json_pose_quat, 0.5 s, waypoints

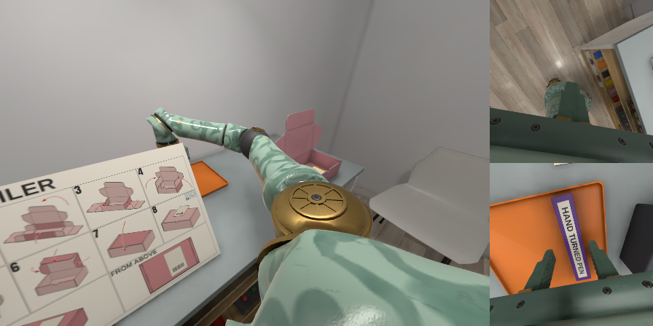R 549 -484 64, 0 2 -100, 52 86 2, 52. L 397 236 158, 18 -1 -98, 27 -96 6, 0. Base. Head -73 31. Camera 161 -86 428, 26 -82 -51, -95 -30 0
{"right": {"position": [0.549, -0.484, 0.064], "rotation": [0.003, -0.269, -0.963, -0.011], "gripper": 0.052}, "left": {"position": [0.397, 0.236, 0.158], "rotation": [0.016, 0.986, 0.138, 0.087], "gripper": 0.000}, "base": [0.000, 0.000, 0.000], "head": [-1.269, 0.536]}

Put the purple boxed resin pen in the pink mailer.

{"right": {"position": [0.556, -0.481, 0.016], "rotation": [-0.003, -0.258, -0.966, -0.004]}, "left": {"position": [0.396, 0.236, 0.158], "rotation": [0.017, 0.986, 0.138, 0.087]}}
